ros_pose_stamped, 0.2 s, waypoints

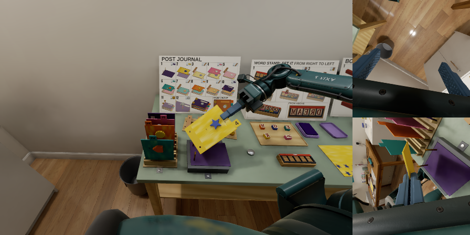R 400 -330 202, 5 81 -58, 31 -57 -76, 1. L 321 329 415, 0 0 -100, 0 100 0, 110. Base. Head -22 42. Camera 107 -31 541, 69 -28 -67, -37 -93 0
right_pose: {position: {x: 0.4001, y: -0.3296, z: 0.2019}, orientation: {x: -0.880, y: -0.130, z: -0.095, w: 0.446}}
right_gripper: {position: 0.0015}
left_pose: {position: {x: 0.3210, y: 0.3291, z: 0.4146}, orientation: {x: 0.000, y: 1.000, z: 0.000, w: 0.000}}
left_gripper: {position: 0.1100}
base: {forward: 0.0000, left: 0.0000, turn_left: 0.000}
head: {pan: -0.383, tilt: 0.732}

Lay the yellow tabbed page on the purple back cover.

right_pose: {position: {x: 0.3909, y: -0.3377, z: 0.1868}, orientation: {x: -0.859, y: -0.067, z: -0.106, w: 0.496}}
right_gripper: {position: 0.0001}
base: {forward: -0.0001, left: 0.0000, turn_left: 0.000}
